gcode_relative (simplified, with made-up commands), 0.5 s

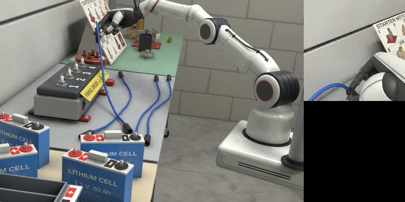R 932 -241 222, 37 65 -66, 88 -48 2, 4, tips 19 49 176, 24 85 179, 9 64 89, -14 61 79, -31 60 72. Base. Camera -115 1384 592, 39 -86 -34, -89 -44 9

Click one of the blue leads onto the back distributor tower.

G91 G1 X12.4 Y28.5 Z-8.6 A8.1 B-2.4 C-1.1 S0.0
M100 (thumb) 1.4 1.2 -0.7
M100 (index) 0.2 -1.6 -1.1
